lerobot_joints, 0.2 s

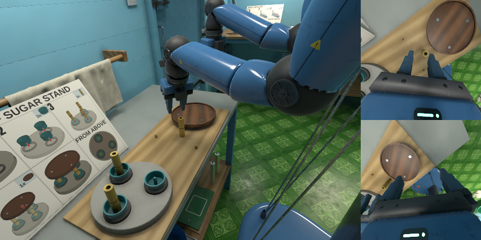R joints 12 7 107 1 -113 -158, 460 -297 214, 2 0 -100, -56 -83 -2, 94. L joints -28 12 86 6 -79 163, 513 -41 149, 25 -24 -94, -70 -71 0, 38. Torso joints 774. Base. Camera 212 497 477, 40 -75 -53, -90 -43 -7
{"right_j1.pos": 12.3, "right_j2.pos": 6.6, "right_j3.pos": 107.3, "right_j4.pos": 0.5, "right_j5.pos": -112.7, "right_j6.pos": -158.3, "right_grip.pos": 100, "left_j1.pos": -28.2, "left_j2.pos": 11.6, "left_j3.pos": 86.5, "left_j4.pos": 5.6, "left_j5.pos": -78.6, "left_j6.pos": 163.3, "left_grip.pos": 41, "t1.pos": 774.4, "forward.pos": 0.0, "left.pos": 0.0, "turn_left.pos": 0.0}

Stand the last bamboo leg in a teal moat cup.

{"right_j1.pos": 12.3, "right_j2.pos": 6.6, "right_j3.pos": 107.3, "right_j4.pos": 0.6, "right_j5.pos": -112.7, "right_j6.pos": -158.3, "right_grip.pos": 100, "left_j1.pos": -30.4, "left_j2.pos": 12.5, "left_j3.pos": 82.2, "left_j4.pos": 5.6, "left_j5.pos": -75.2, "left_j6.pos": 163.2, "left_grip.pos": 41, "t1.pos": 774.5, "forward.pos": 0.1, "left.pos": -0.1, "turn_left.pos": 0.0}
